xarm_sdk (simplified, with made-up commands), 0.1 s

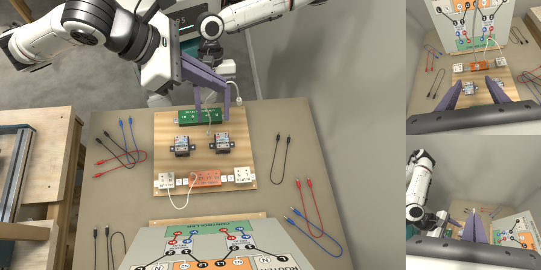R 503 -15 494, 20 68 -71, 96 -28 0, 2. L 442 2 234, 53 -16 -84, -29 -96 0, 70. Base. Camera 780 -145 930, -38 13 -91, 36 93 -2
right.set_servo_cartesian([502.9, -15.1, 494.4, 179.9, -45.0, 73.6])
right.set_gripper_position(12)
left.set_servo_cartesian([441.8, 1.9, 233.5, 180.0, -33.3, -16.7])
left.set_gripper_position(464)
base.move(0.0, 0.0, 0.0)

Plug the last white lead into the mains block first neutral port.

right.set_servo_cartesian([502.9, -15.1, 494.5, 179.9, -45.0, 73.6])
right.set_gripper_position(0)
base.move(0.0, 0.1, 0.0)
